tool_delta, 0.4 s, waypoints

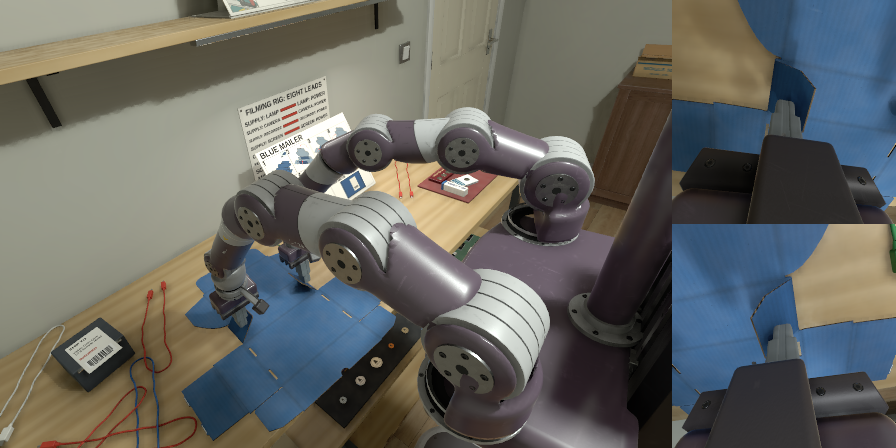R -148 697 736, 0 100 0, 73 0 69, 0. L -295 694 597, -12 98 13, 73 0 69, 0. Base. Camera 751, -5 58 81, 100 9 0

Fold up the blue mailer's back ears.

R500479528501500500500 L495520527500500500500 B500500500
